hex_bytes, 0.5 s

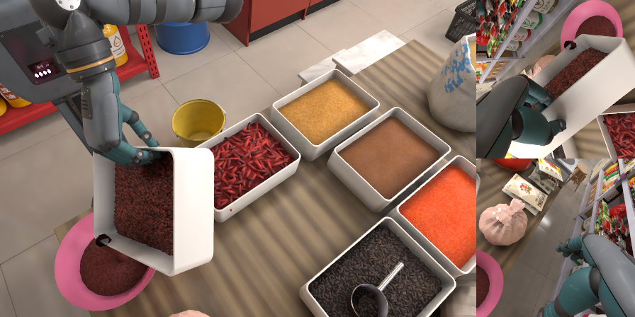R -322 382 58, 0 100 0, 59 0 -81, 96, tips 15 -12 123, 21 106 124, 4 106 125, -13 107 122, -28 104 102. L -134 408 270, 60 80 7, 37 -35 86, 0, tips 16 -41 124, 22 -55 125, 5 -53 125, -12 -51 122, -26 -54 109. Camera 695, 2 85 52, 100 -2 0

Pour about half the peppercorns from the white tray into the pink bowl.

8008008008008008000008008008008008008008008008008008008008008008008037DD7C27907B0823FFF8097FE80C8008008008008008008008008008077EE7FA
